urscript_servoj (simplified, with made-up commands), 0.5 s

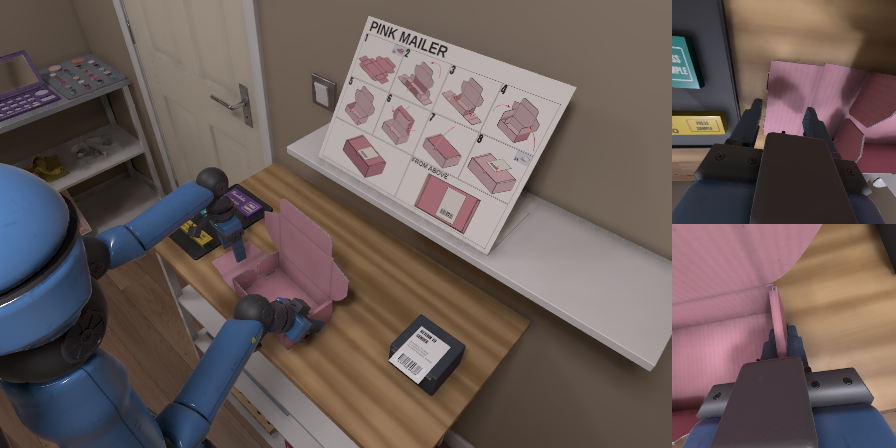R joints -23 -8 98 -22 -56 34, 504 -112 874, 64 -7 -77, -9 -100 1, 13. L joints 2 12 85 5 -96 -7, 515 209 878, 3 -8 -100, -11 -99 8, 60. Torso joints 779. Base. Camera 86 -591 1808, 52 50 -70, 69 -72 0
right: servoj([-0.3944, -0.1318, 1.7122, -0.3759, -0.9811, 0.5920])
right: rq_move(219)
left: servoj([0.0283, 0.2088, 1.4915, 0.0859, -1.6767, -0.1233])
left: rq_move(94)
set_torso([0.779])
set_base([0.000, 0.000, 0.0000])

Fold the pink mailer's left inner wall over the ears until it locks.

right: servoj([-0.3988, -0.1298, 1.6726, -0.4204, -0.9319, 0.6381])
right: rq_move(255)
left: servoj([0.0320, 0.2056, 1.4738, 0.0871, -1.6550, -0.1153])
set_base([0.000, 0.000, 0.0006])
